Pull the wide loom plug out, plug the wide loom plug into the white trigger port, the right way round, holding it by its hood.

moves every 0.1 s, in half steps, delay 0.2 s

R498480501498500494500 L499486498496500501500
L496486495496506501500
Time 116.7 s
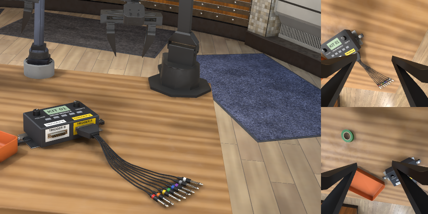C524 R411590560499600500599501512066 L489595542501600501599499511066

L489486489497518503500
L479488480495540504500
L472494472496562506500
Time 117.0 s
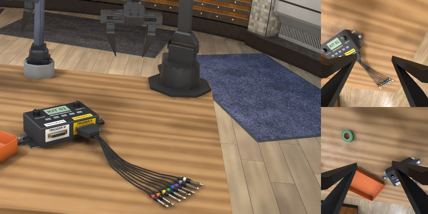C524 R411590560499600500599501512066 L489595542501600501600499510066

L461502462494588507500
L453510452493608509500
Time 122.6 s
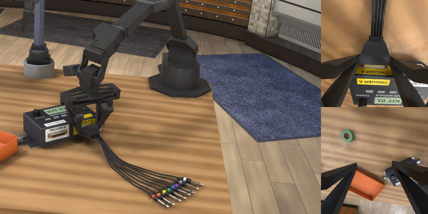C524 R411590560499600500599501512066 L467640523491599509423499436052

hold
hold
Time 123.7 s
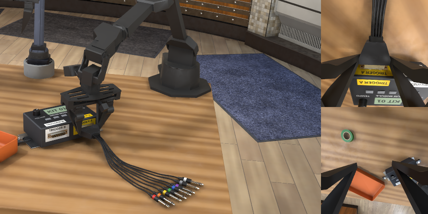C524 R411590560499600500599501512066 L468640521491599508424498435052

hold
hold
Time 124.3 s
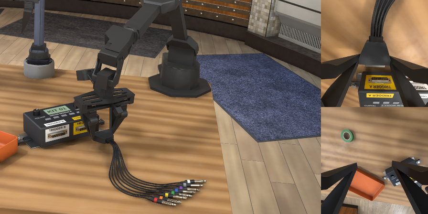C524 R411590560499600500599501512066 L476640517492600506422498438052

L480482482497498503500
L461486477499498503500
L443490471
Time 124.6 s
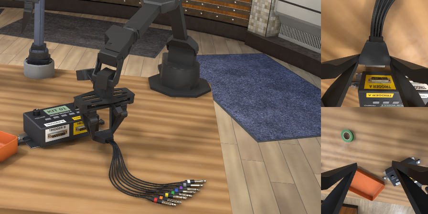C524 R411590560499600500599501512066 L475639516492600505422497438052

L428486466501500502500
L420484467
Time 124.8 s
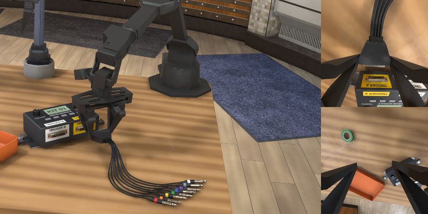C524 R411590560499600500599501512066 L473640515492599506422498437052

L422484473
L429482479500502504500
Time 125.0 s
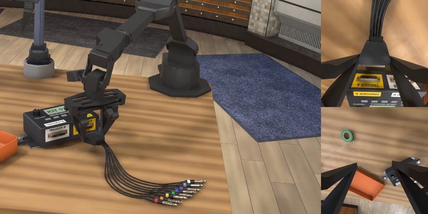C524 R411590560499600500599501512066 L468640512492599507422498437052

L440482485
L449482490
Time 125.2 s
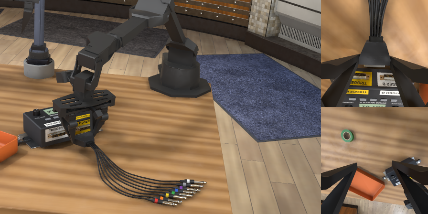C524 R411590560499600500599501512066 L462640511492599508422499437052

L461484494
L469484497
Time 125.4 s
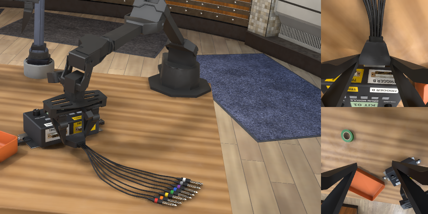C524 R411590560499600500599501512066 L458640510492599509422499437052

hold
hold
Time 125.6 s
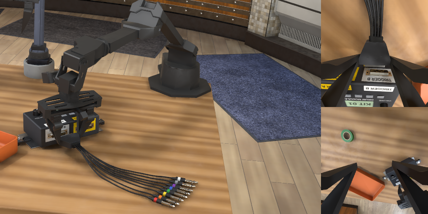C524 R411590560499600500599501512066 L456640509491599509422499437052

L488480498
hold
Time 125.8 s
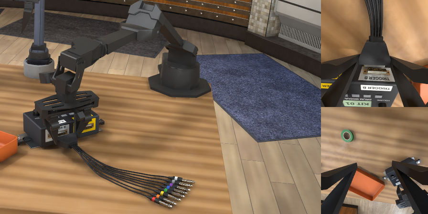C524 R411590560499600500599501512066 L455641510491599509422499437052

hold
L484478498
L478476500
L475476501
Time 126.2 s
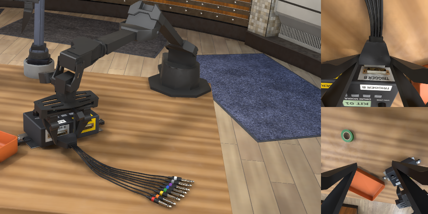C524 R411590560499600500599501512066 L455641509491599509422499437052

L474476504495504504500
hold
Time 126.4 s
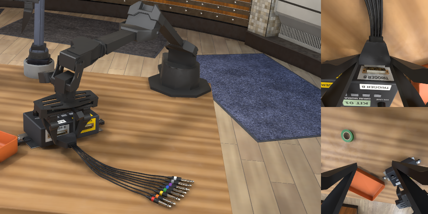C524 R411590560499600500599501512066 L454640509491599509422499437052

hold
hold
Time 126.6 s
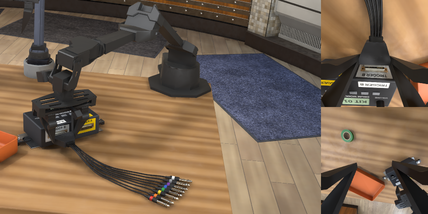C524 R411590560499600500599501512066 L453640510491599509422499437052

L459472521498508505500
L431468543498516507500
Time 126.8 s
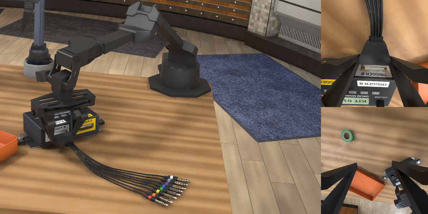C524 R411590560499600500599501512066 L453640510491599509422499437052

L404468566499532509500
L383468585500542511500
L378468589503524507500
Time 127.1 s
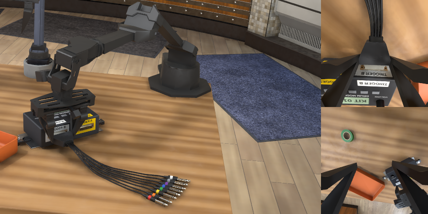C524 R411590560499600500599501512066 L452640510492599509422499438052

L378468589505506507500
L378468589503520507500
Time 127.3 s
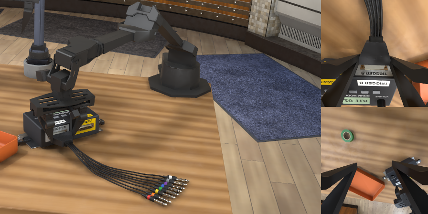C524 R411590560499600500599501512066 L452640510491599509419499441052

L379468587500544511500
L379468587502530510500
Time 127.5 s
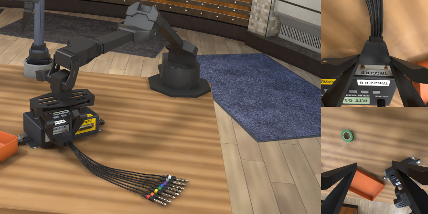C524 R411590560499600500599501512066 L452640511492599510423500437052

L379468587503514507500
L379468587502524510500
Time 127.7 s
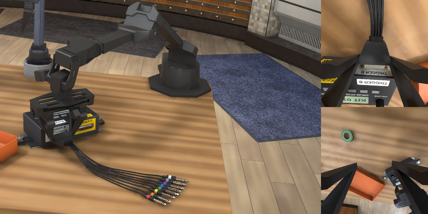C524 R411590560499600500599501512066 L452640511492599509421499439052

L379468587500544511500
L379468587502532510500
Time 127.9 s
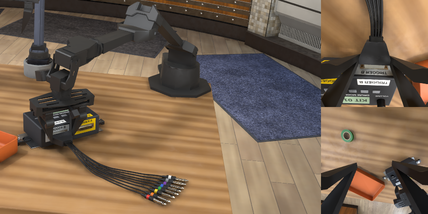C524 R411590560499600500599501512066 L452640511492599510423500437052

L379468587503514507500
L379468587503520507500
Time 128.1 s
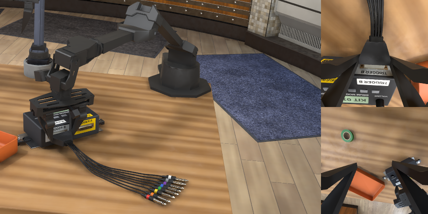C524 R411590560499600500599501512066 L452640511492599509421499439052

L381468586500536511500
L381468584500536511500
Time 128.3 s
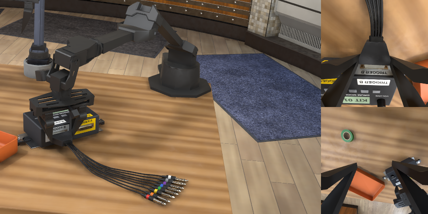C524 R411590560499600500599501512066 L452640511492599510422500437052

L381468584502526510500
hold
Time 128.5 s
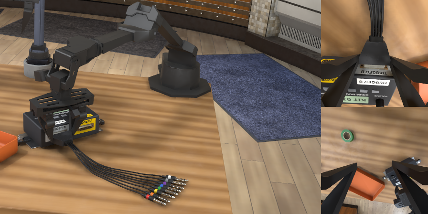C524 R411590560499600500599501512066 L452640511492599510422500438052

hold
hold
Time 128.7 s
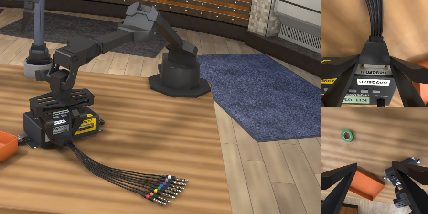C524 R411590560499600500599501512066 L452640511492599510421499439052

L379468587502536510500
L378468589500544511500
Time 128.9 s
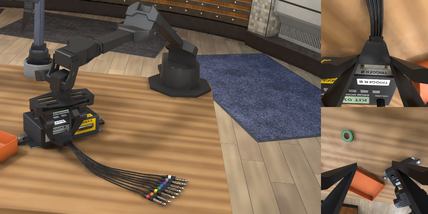C524 R411590560499600500599501512066 L452640511492599510421499438052

L378466589503526507500
L378466589505508507500
L378466589503522507500
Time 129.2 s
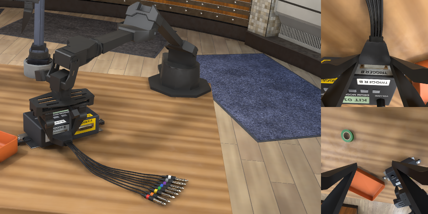C524 R411590560499600500599501512066 L452640511492599509420499440052

L378466589500544511500
L378466589502532510500
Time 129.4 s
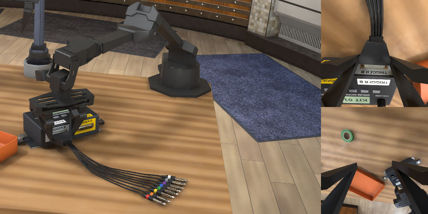C524 R411590560499600500599501512066 L452640511492599510423500436052

L378466589503514507500
L378466589504524509500
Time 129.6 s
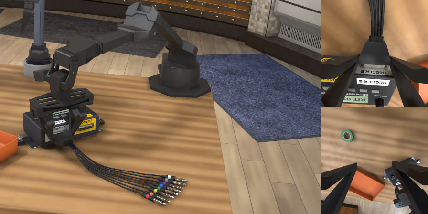C524 R411590560499600500599501512066 L452640511492599510421500438052

L378466589500544511500
L378466589502534510500
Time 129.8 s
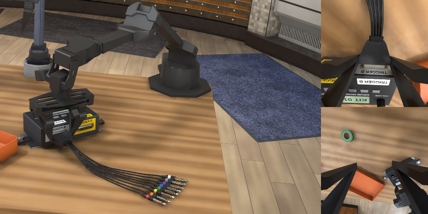C524 R411590560499600500599501512066 L452640511492599510423500436052

L380466588503516507500
L380466588503520507500
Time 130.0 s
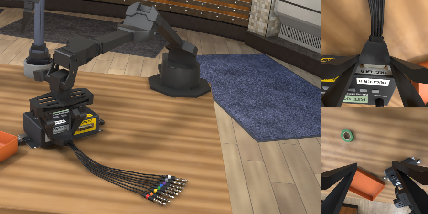C524 R411590560499600500599501512066 L452640511492599510421500439052

L380466588502536510500
L379466587502534510500
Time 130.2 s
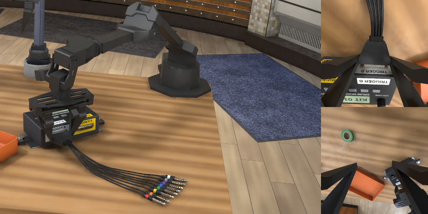C524 R411590560499600500599501512066 L451640511492599510422500437052

L386466582502526510500
L416466555498516507500
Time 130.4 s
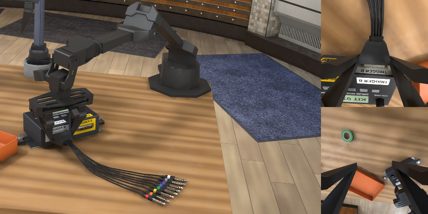C524 R411590560499600500599501512066 L451640511492599510422500438052

L451466524496510506500
L486466497491502506500
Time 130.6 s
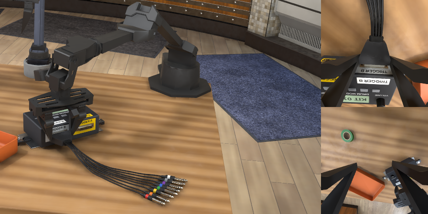C524 R411590560499600500599501512066 L451640511492599510422500438052

L516466474489496504500
L522466470
L520466470
L508466477491498504500
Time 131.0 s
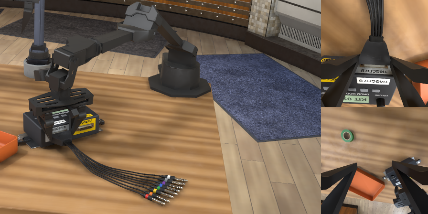C524 R411590560499600500599501512066 L451640511492599510422500438052

L499466486491500506500
L496466489
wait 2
L438466538497526508500
L390466580500544511500
L379466591504528509500
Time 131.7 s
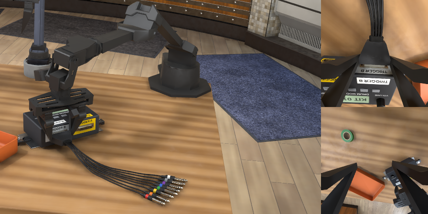C524 R411590560499600500599501512066 L451640511492599510421500438052

L379466591505508507500
L379466591503520507500
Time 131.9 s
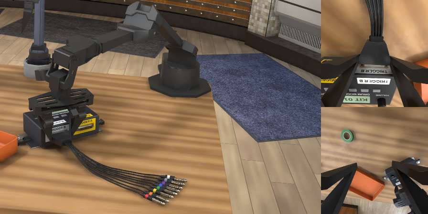C524 R411590560499600500599501512066 L451640511492599510420499440052

L379466591502538510500
L378466589502534510500
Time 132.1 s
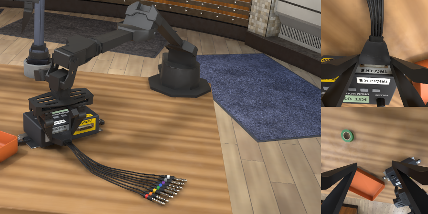C524 R411590560499600500599501512066 L451640512492599510422500437052

L385466584502524510500
L415466557501518508500
L451464528496512506500
L483464500493504505500
L512462476491498504500
L519462471
L517462472
L505462481491500506500
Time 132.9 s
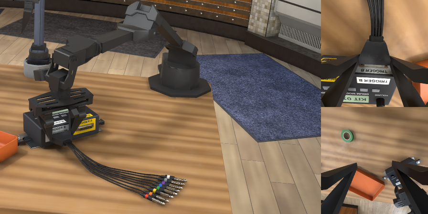C524 R411590560499600500599501512066 L451640512492599510422500438052

L496462489491502506500
L492462490
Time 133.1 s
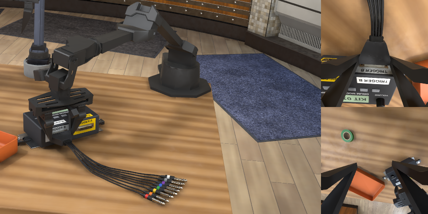C524 R411590560499600500599501512066 L451640512492599510422500438052

hold
hold
L492462490491502506514
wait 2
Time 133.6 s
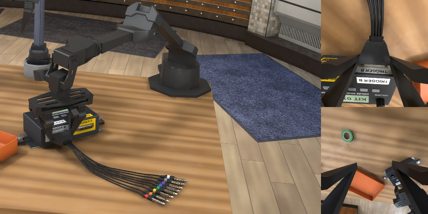C524 R411590560499600500599501512066 L451640512492599510422500438054

hold
L494448490
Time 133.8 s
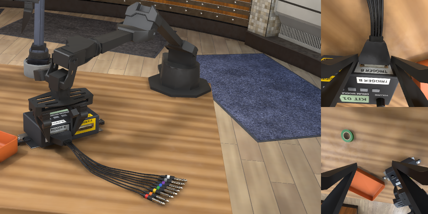C524 R411590560499600500599501512066 L451640511492599510422500438066

L495422487488498507500
L504392488488498507500
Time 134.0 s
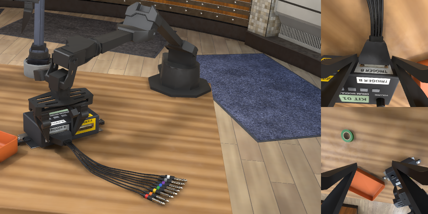C524 R411590560499600500599501512066 L451640511492599510422500438066

L513360490487498510500
L530332501488500507500
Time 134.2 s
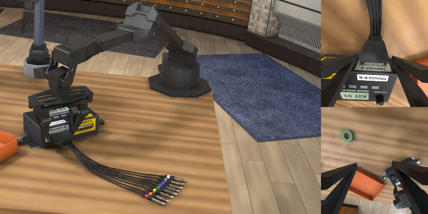C524 R411590560499600500599501512066 L451637511492599510422500438066

L550326517491500506500
L556344527494500502500
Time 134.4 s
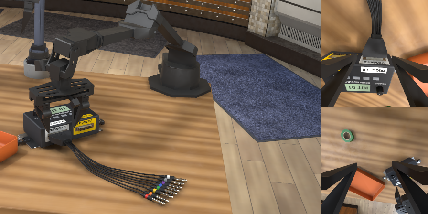C524 R411590560499600500599501512066 L453629511491599509422499438066

L550372529
L535408523
